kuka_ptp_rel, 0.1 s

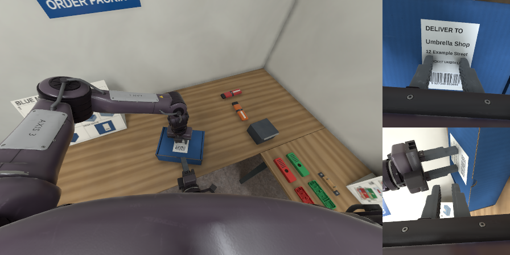R joints -3 21 -88 99 71 -5 -74, 333 34 141, 94 26 -20, -21 3 -98, 16. L joints 81 17 -112 86 -64 -9 -28, 457 53 98, 4 0 -100, -12 -99 0, 40. Torso joints 759. Base. Head 0 57. Camera 124 0 756, 54 0 -84, 0 -100 0

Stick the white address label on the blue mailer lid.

R: PTP_REL {A1 0.04, A2 0.00, A3 0.03, A4 -0.02, A5 -0.05, A6 -0.06, A7 0.04}
L: PTP_REL {A1 -0.20, A2 -0.14, A3 -0.10, A4 -0.39, A5 0.18, A6 0.01, A7 -0.22}
